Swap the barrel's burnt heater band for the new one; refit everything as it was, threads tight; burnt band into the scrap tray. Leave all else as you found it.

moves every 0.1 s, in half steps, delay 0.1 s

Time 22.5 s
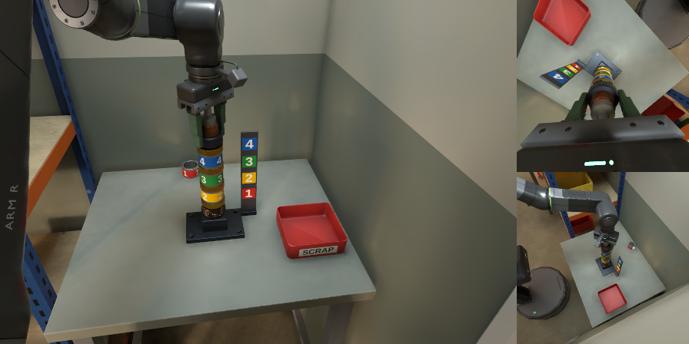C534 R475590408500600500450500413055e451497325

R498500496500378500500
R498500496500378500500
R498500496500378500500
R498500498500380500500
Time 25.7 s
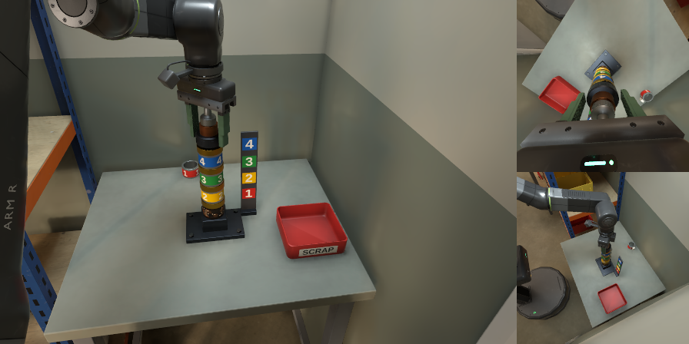C534 R475590408500600500422500562066e451497324

R500498498500620500500
R500498498500620500500
R500498498500622500500
R498498498500622500500
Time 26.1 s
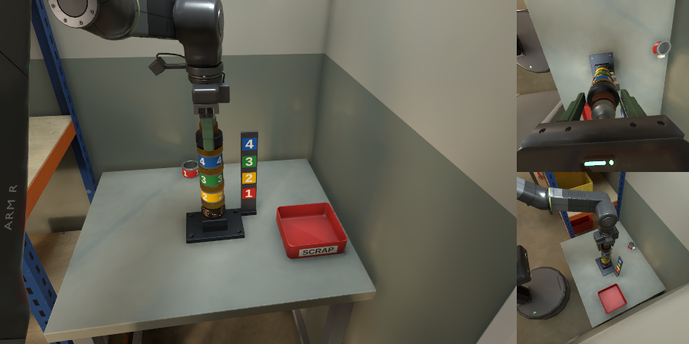C534 R475590408500600500499500600066e451497325

R498498498500620500500
R500498498500620500500
R500498498500622500500
R500500498500614500460
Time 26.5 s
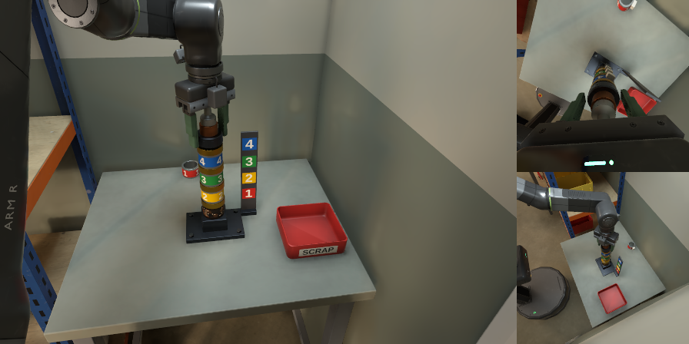C534 R475590408500600500578500563066e451497325

R498498498502570500460
R498498498502526500460
R498498498500504500460
R498498496500500500490
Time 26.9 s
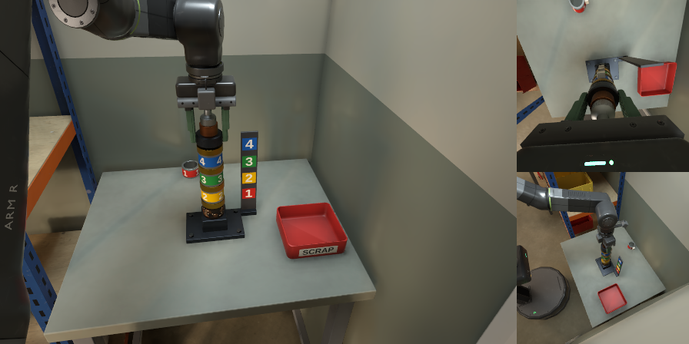C534 R475590408500600501599500513055e451497325

R498498496500500500490
R498498496500490500490
R498498496500448500500
R498498496500404500500
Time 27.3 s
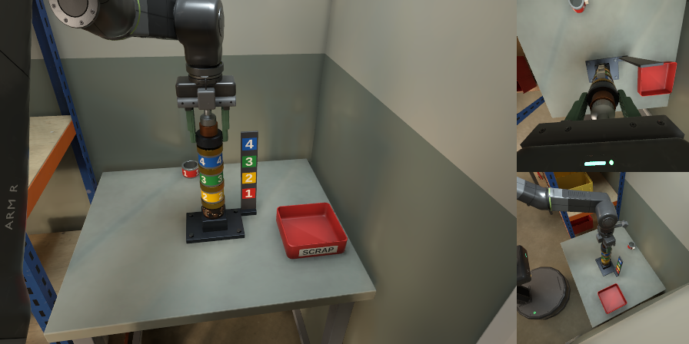C534 R475590408500600500599500515055e451497325

R498498496500384500500
R498498496500378500500
R498498496500376500500
R498498496500376500500
